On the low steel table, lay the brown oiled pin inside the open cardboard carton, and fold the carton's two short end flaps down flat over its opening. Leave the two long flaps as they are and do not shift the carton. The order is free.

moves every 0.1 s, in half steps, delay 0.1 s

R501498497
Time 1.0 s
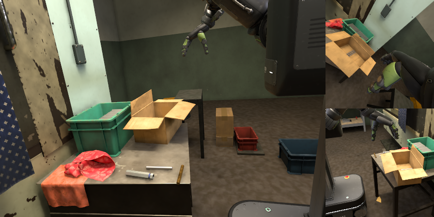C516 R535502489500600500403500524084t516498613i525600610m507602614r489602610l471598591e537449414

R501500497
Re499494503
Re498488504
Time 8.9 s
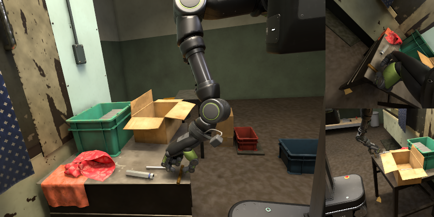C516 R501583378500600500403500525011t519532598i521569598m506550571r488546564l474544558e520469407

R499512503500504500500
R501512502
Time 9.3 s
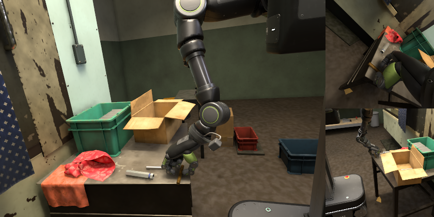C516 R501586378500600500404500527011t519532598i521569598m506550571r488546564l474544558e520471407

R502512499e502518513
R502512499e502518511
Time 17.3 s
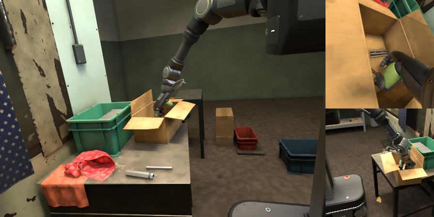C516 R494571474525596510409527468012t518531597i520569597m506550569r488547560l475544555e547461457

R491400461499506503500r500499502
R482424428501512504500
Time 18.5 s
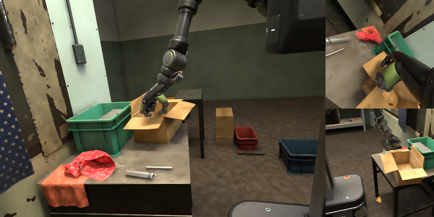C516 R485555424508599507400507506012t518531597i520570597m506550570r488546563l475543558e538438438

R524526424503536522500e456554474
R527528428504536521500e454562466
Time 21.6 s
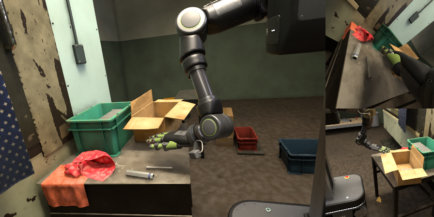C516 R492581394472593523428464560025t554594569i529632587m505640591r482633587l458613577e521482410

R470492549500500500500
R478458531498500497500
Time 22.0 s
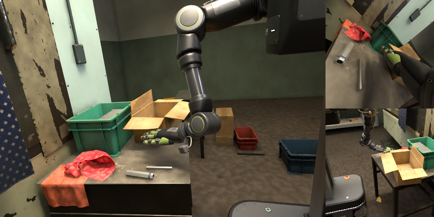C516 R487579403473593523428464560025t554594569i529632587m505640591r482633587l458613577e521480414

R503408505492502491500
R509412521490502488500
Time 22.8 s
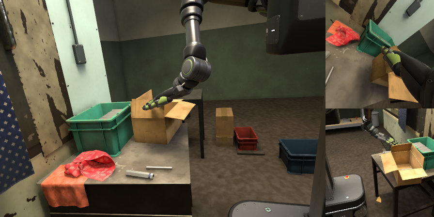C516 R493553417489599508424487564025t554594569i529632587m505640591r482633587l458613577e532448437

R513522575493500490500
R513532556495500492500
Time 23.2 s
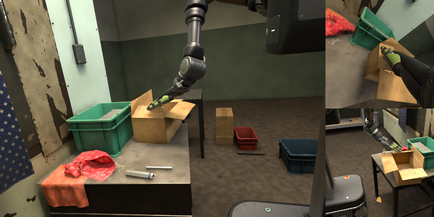C516 R496557430496600503423495564025t554594569i529632587m505640591r482633587l459613576e539446446

R512530492
R507518493
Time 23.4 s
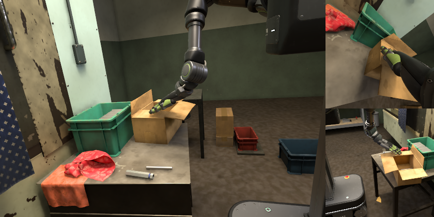C516 R497561430496600503423495564026t554594569i529632587m505640591r482633587l459613577e538449446

hold
hold
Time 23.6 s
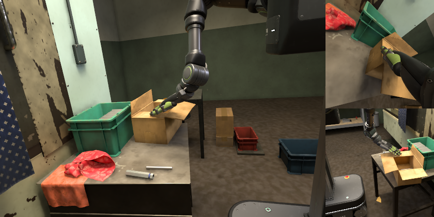C516 R498562430496600504423494564026t554594569i529632587m505642589r482633587l459613577e537451446

hold
R493482504m500498503
R491466515
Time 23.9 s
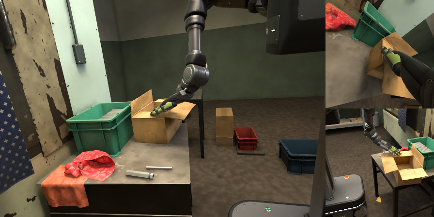C516 R498563429496600504423494564026t554594569i529632587m505642589r482633587l459613577e537451446

R504460543499494503500
R527468566501484504500
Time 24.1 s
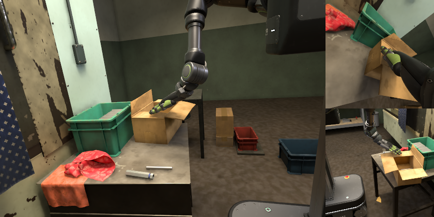C516 R497560431496600504423495564026t554594569i529632587m505641591r482633587l459613577e539448446

R550482587502478506500m500500499e589476559
R563494595502474506500e602486560
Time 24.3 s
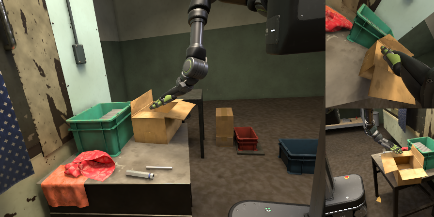C516 R499557437494600504421493560025t554594569i529632587m505640592r482633587l459613577e544445450

R570502600502474506500e607494554
R570504600503474505500e608498544
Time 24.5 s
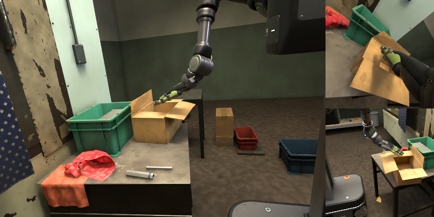C516 R504556446492600503416491553025t554594569i529632587m505640592r482633587l459613577e554443456

R568504604504474507500e604502534
R567506602504472507500e597506524
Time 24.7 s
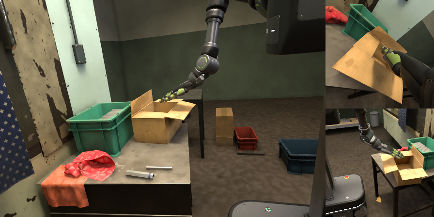C516 R511556456490599503412489546025t554594569i529632587m505640591r482633587l459613577e564443460

R570508603503474505500e571506513
R571508601503474505500e538506506
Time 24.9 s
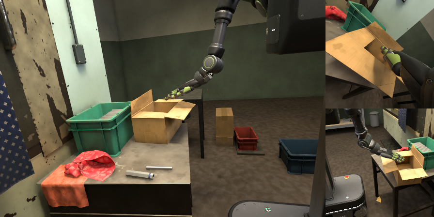C516 R517557466487599503408486537025t554594569i529632587m505640591r482633587l459613577e574443463

R576510601503474505500e502508503
R580510596503474505500e493520507
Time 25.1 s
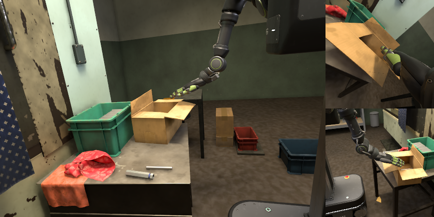C516 R524557476485599503406484529026t554594569i529632587m505640591r482633587l459613577e579444463

R583514589502476503500
R583518582502476506500
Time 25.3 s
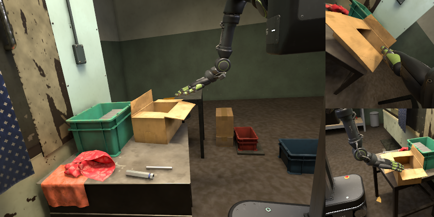C516 R531559485482598503404482521026t554594569i529632587m505640591r482633587l459613577e578445464

R573534574501478509500
R556550564500480512500
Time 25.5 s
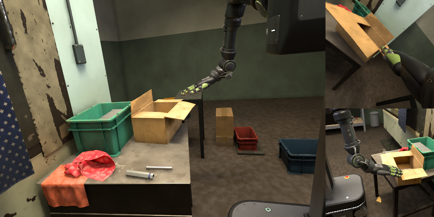C516 R539560494481598502403480513026t554594569i529632587m505640591r482633587l459613577e578450466

R520568537502488513500
R483572511503496515500
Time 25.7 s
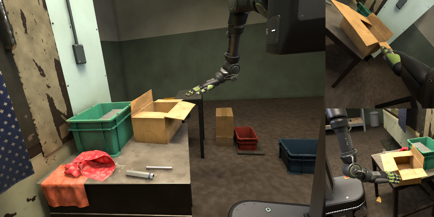C516 R545565500477597500403477506026t554594569i529632587m505640591r482633587l459613577e582459468

R455562494
R442540488504502507500
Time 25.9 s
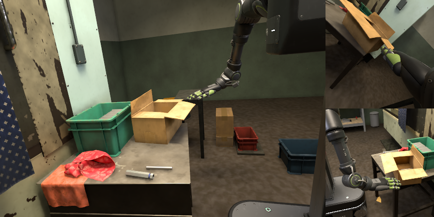C516 R544572501472596499404472503026t554594569i529632587m505640591r482633587l459613577e590469468

R441506486504500502500
R449474484502500499500
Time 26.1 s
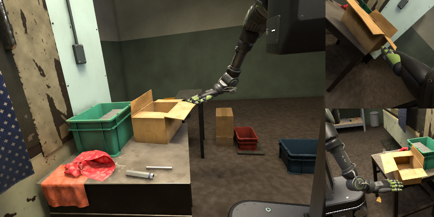C516 R539577501470595500405470504026t554594569i529632587m505640591r482633587l459613577e597477466

R467442486500500493500
R480422484501500490500m500499501e410384512
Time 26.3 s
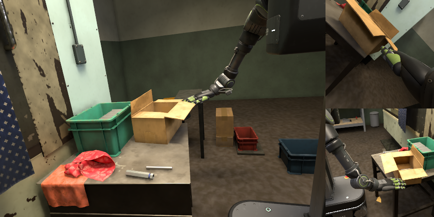C516 R534576500470595501405470503025t554594569i529632587m505640591r482633587l459613577e595476467

R483414482500500486500
R477414472499500484500m500499502
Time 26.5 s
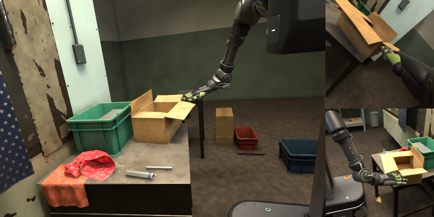C516 R532569498473596501404473503025t554594569i529632587m505640591r482633587l459613577e585464468

R469426456500500481500i500499500m500501500
R458442444500500481500
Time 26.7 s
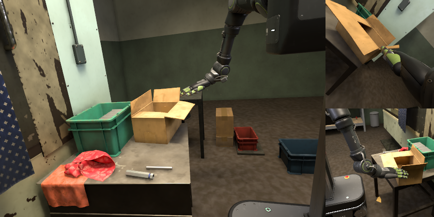C516 R531561496478598501403478504025t554594569i529631587m505639592r482633587l459613577e580454467

R451464436499500484500i500501499
R447484434498498487500e482468483
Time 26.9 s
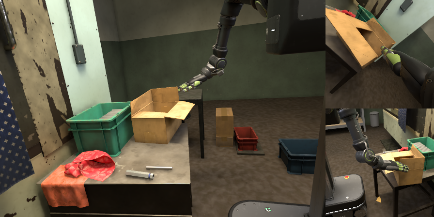C516 R527555491484599501401484504025t554594569i528630588m505640591r482633587l459613577e575445464

R445502435500498488500e492492496
R447514441501498490500m500500499e498510504
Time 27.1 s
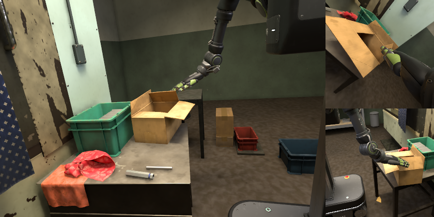C516 R522553485489599500401489504026t554594569i528632587m505641591r482633587l459613577e573442462

R462526453500500493500e505524511
R481536464499500496500e508536516
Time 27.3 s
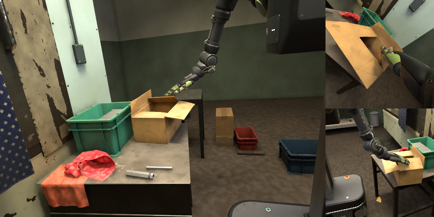C516 R517554479493600500400493504026t554594569i528632587m505640592r482633587l459613577e573442462

R504538481e515534516
R516536492
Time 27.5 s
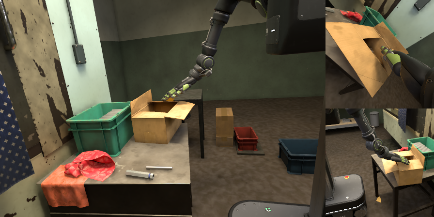C516 R515558476495600500400495504026t554594569i528632587m505640591r482633587l459613577e573445463

R519530497
R518526498i500501499m501499502
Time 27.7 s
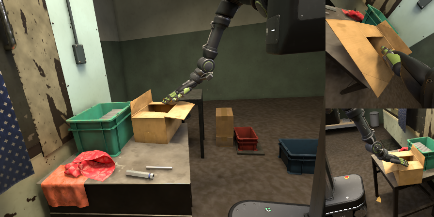C516 R516561475494600500400494504027t554594569i529633586m504643588r482633587l459613577e575448465

hold
Rm501496506
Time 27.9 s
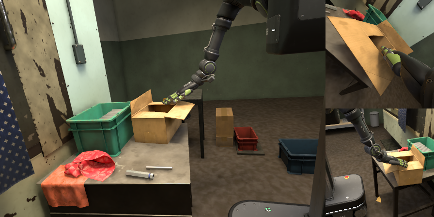C516 R516563475493600500400493503030t554594569i529635583m504646584r482634586l459613577e576450466

Ri499497504m501494508
Ri499496505m501493509
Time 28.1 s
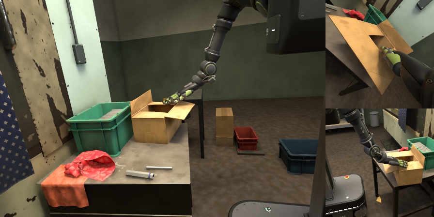C516 R517563475492600501400492503031t554594569i529636582m504646583r482635585l459613577e576451466

Rm501492510r500497503
R511514498i499495506m501492511r500497504
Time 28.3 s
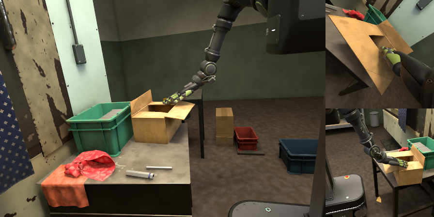C516 R516563475492600501400492503030t554594569i529635582m504646584r482635585l459613577e576451466

R515518497i499494506m502491511r500496504
R516520499i498494507
